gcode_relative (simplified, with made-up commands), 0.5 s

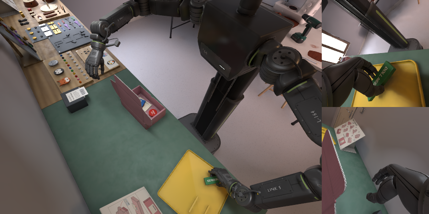R 583 -250 1082, 12 12 -99, 69 70 17, 31, tips 12 17 105, 18 61 105, 4 60 105, -10 61 102, -23 63 91. L 286 390 824, 22 -10 -97, 41 91 0, 28, tips 13 -18 104, 18 -59 105, 3 -58 105, -11 -54 102, -23 -73 92. Base. Camera 610 366 1629, -30 -48 -83, -87 48 4

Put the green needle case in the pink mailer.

T1 G91 G1 X0.2 Y-0.2 Z-0.1 A0.0 B0.0 C0.0 S31.2
T2 G91 G1 X23.9 Y-101.5 Z5.2 A-5.4 B-1.5 C7.2 S12.7
T2 M100 (thumb) -0.2 -4.1 -1.6
T2 M100 (index) -0.9 1.4 -0.9
